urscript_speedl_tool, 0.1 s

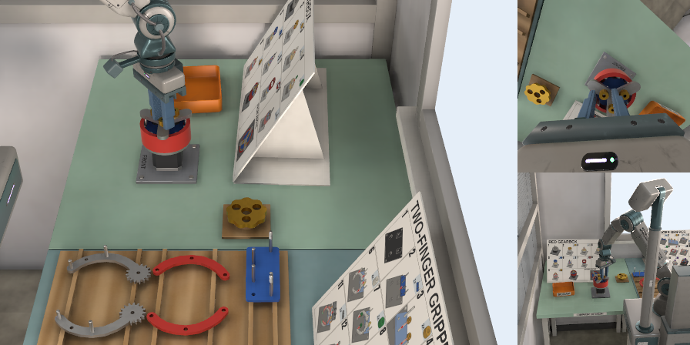R -185 975 1330, 1 100 1, -61 0 80, 29. Base. Camera 1104, 0 64 77, 100 0 0

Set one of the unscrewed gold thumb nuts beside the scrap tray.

speedl(in_tool([0.000, 0.000, 0.000, 0.00, 0.00, 0.00]), a=5)
rq_move(233)
set_base([0.000, 0.000, 0.00])
